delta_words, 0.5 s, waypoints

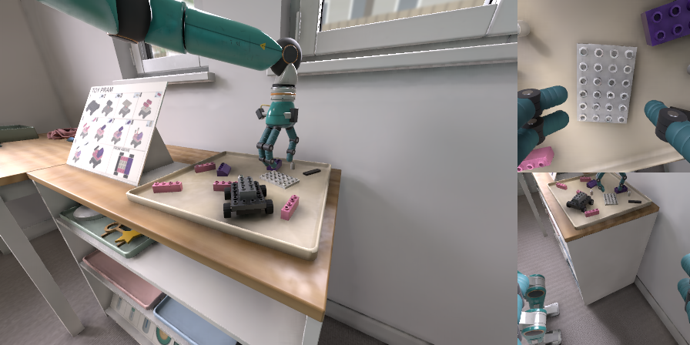R 402 -85 -71, -51 52 68, 78 -5 62, 126, tips 0 -75 146, 12 74 147, -12 74 147. L 57 144 445, 0 100 0, 72 0 69, 65, tips 0 44 145, 12 -38 142, -12 -37 142. Base. Head 38 22. Camera 209, 0 38 93, 100 0 0

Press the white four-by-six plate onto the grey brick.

R right 0 tipaway 0 L left 1 down 12 cw 1 close 11t500497498i500499499m500499500 B500500500
